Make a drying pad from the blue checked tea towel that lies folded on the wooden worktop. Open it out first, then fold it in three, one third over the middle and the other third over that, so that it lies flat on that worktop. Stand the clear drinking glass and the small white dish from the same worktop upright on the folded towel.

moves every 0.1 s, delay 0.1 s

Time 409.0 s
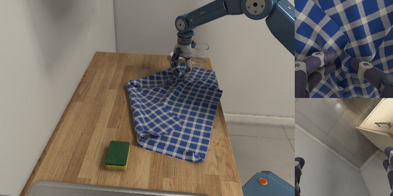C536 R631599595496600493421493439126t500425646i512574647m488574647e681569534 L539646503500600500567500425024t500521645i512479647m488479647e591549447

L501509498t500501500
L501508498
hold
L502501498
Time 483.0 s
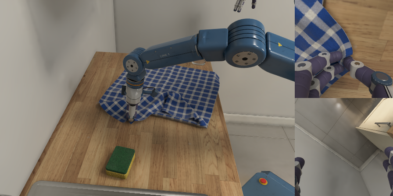C536 R631599595496600493421493439126t500425646i512574647m488574647e681569534 L486649430491600501499501400000t500507646i512490645m488494648e565561397

L503485502
hold
hold
hold
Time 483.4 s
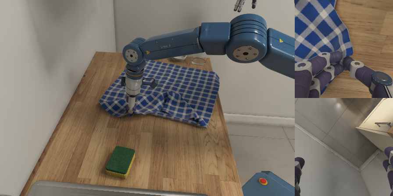C536 R632599595496600493421493439126t500425646i512574647m488574647e681569534 L486643432491600501499501400000t500507646i512490645m488494648e566560399

hold
hold
L505498495
hold
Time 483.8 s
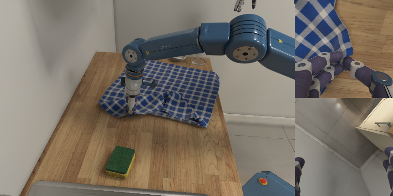C536 R631599595496600493421493439126t500425646i512574647m488574647e681569534 L486643432491600501499501400000t500507646i512490645m488494648e566560399

hold
L504488503499500502500
L502476512499500504500
L501468523496499507500
L500468532494499509500
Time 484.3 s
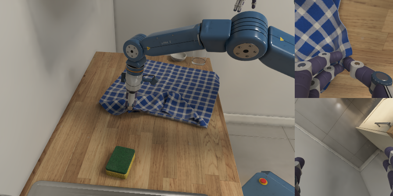C536 R631599595496600494421493439126t500425646i512574647m488574647e681569534 L485639435488599501498501400000t500507646i512490645m488494648e567557400

L499472539493499511500
L498479543494499512500
L497487545499499511500
L497494546505500511500
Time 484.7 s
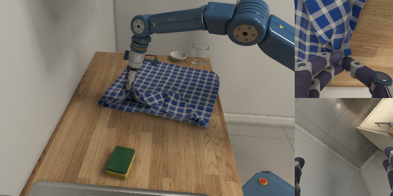C536 R631599595496600493421493439126t500425646i512574647m488574647e681569534 L483628452474596492500492400000t500507646i512490645m488494648e571553415

L497504543507501511500
L498513541506501511500
L499524538503501510500
L501532534501501510500
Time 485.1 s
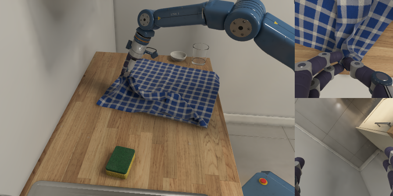C536 R631599595496600494421493439126t500425646i512574647m488574647e681569534 L479629472460592498499498400000t500507646i512490645m488494648e573557427

L502537528502501509500
L502538520504500507500
L503533510504500504500
L505525503
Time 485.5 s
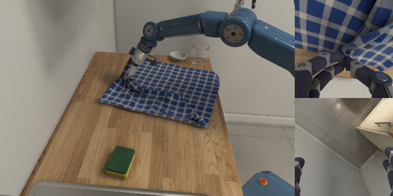C536 R631599595496600493421493439126t500425646i512574647m488574647e681569534 L478643487449586501498501400000t500507646i512490645m488494648e574568438

L507514498500500500500
hold
hold
L510504489
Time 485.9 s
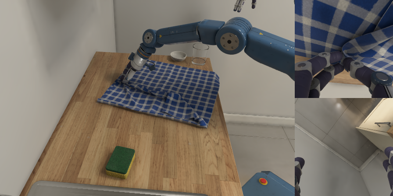C536 R631599595496600493421493439126t500425646i512574647m488574647e681568534 L476649491448585503498503400000t500507646i512490645m488494648e573574441

hold
hold
hold
hold
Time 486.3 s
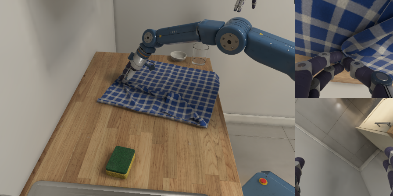C536 R631599595496600493421493439126t500425646i512574647m488574647e681568534 L476649491448585504498503400000t500507646i512490645m488494648e573575441

hold
Lt500493497m500509496
Lt500500498i500496501m500502497
Lt500511500i500490502m500489499
Lt500518500i500486502m500482499
L512506490t500518501m500482500
Lt500510500
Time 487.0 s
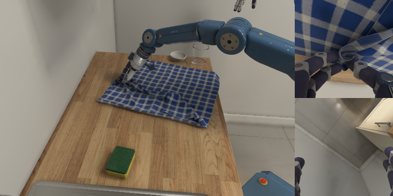C536 R631599595496600493421493439126t500425646i512574647m488574647e681568534 L476648491448585504498503400015t500516645i512482646m488486647e573574441

Li500497500
hold
hold
hold
L510506492500500500500
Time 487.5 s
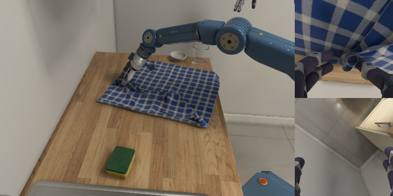C536 R631599595496600493421493439126t500425646i512574647m488574647e681568534 L476649491448585504498503400034t500526645i512475647m488475647e573574441

L506507500505501505500
L501506509509502509500
L497503516512503511500
L495495519512503511500
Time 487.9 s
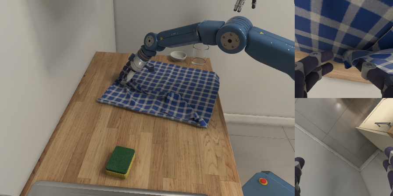C536 R631599595496600493421493439126t500425646i512574647m488574647e681569534 L474650496441580513495512401034t500526645i512475647m488475647e573574441

L496479514509502509500
L501465506505502505500
L511465491500505499500
L520475478495508494500
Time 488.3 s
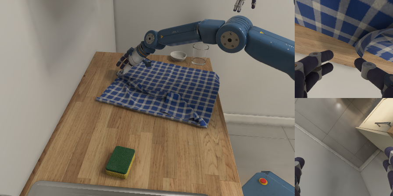C536 R631599595496600493421493439126t500425646i512574647m488574647e681569534 L470641504435572524489522403034t500526645i512475647m488475647e574573441

L524487471492509490500
L525497470491510488500
L526503470491511487500
L526504470491512487500
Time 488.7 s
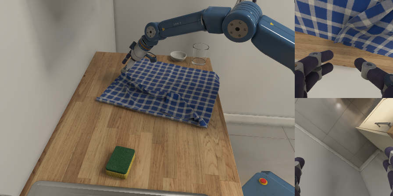C536 R631599595496600493421493439126t500425646i512574647m488574647e681569534 L478635495448582525477515404034t500526645i512475647m488475647e574560433

L526502470492512487500
L525500470492512487500
L524499470493513488500
L523499470494513488500
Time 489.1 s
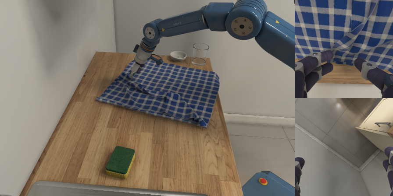C536 R631599595496600493421493439126t500425646i512574647m488574647e681569534 L488636485468592524462510408034t500526645i512475647m488475647e573555425

L523499470492512490500
L525499470490513491500
L525499470489513493500
L525499470489513494500
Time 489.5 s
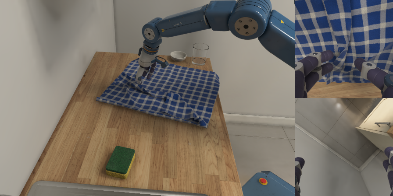C536 R631599595496600493421493439126t500425646i512574647m488574647e681569534 L498637474486597518445507417034t500526645i512475647m488475647e573551418

L526499469489513494500
L526499469489513494500
L527499467490514494500
L528499466492515495500
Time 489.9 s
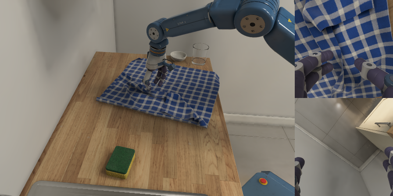C536 R631599595496600493421493439126t500425646i512574647m488574647e681569534 L509637463496600506430501429034t500526645i512475647m488475647e574547412

L531499464495516497500
L530499464497515499500
L527499467498513499500
L521499474499510499500
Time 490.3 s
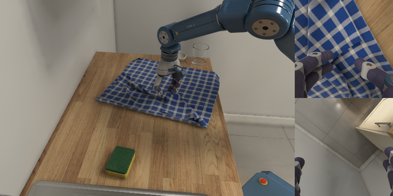C536 R631599595496600493421493439126t500425646i512574647m488574647e681569534 L520637450500600501416500446034t500526645i512475647m488475647e576542398

L513499484
hold
L502499495
L502499496499500500500
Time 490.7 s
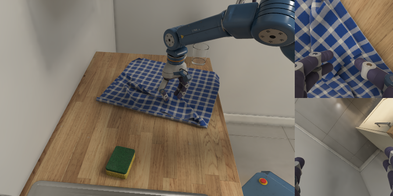C536 R631599595496600493421493439126t500425646i512574647m488574647e681569534 L524637446500600500412500452034t500526645i512475647m488475647e576543388

hold
L502501495
L501510494500499499500
L500520494
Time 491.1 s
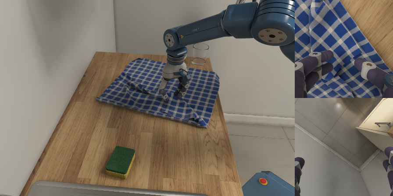C536 R631599595496600493421493439126t500425646i512574647m488574647e681569534 L524638446500600500412500453034t500526645i512475647m488475647e576543389

L499526494501500499500
L500525493501500499500
L501519493
L502511494
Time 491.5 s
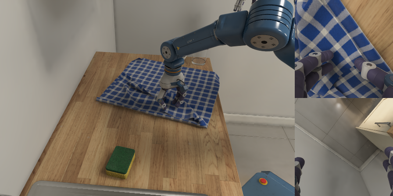C536 R631599595496600493421493439126t500425646i512574647m488574647e681569534 L523649445502600501412502453034t500526645i512475647m488475647e573547390

L502504495
hold
hold
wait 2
L503499496
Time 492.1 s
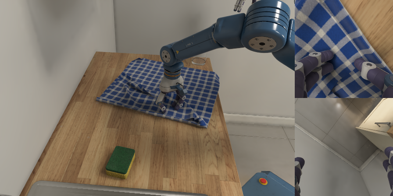C536 R631599595496600493421493439126t500425646i512574647m488574647e681569534 L523651445502600501412502453034t500526645i512475647m488475647e572549391

hold
Lt500501500
hold
hold
hold
hold
L502499495
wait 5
Lt500495500i500505500m500505500
hold
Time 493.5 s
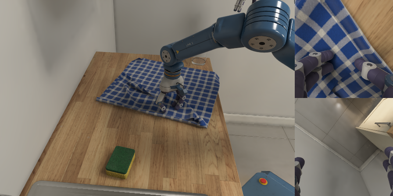C536 R631599595496600493421493439126t500425646i512574647m488574647e681569534 L523651446502600501412502453034t500526645i512475647m488475647e572548391

Li500505500m500505500
L502500495t500495500i500505500m500505500
Li500505500m500505500
Lt500495500i500505500m500505500
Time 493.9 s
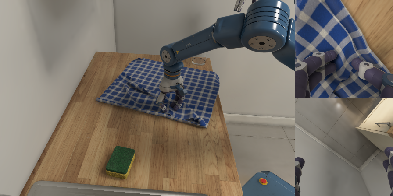C536 R631599595496600493421493439126t500425646i512574647m488574647e681569534 L523651446502600501412502453022t500521645i512481647m488481647e572548391

Lt500495500i500505500m500505500
Li500506500m500505500
Lt500495500i500506500m500506500
Lt500495500i500506500m500506500
